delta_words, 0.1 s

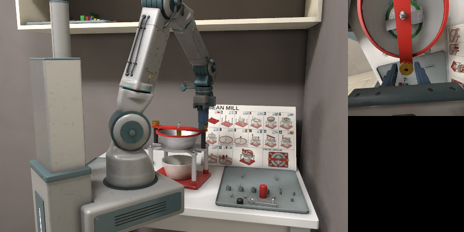R 113 261 1272, 0 100 0, 39 0 92, 38. Base. Camera 495, 0 17 98, 100 0 0

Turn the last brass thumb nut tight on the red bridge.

R right 0 ccw 30 B500500500
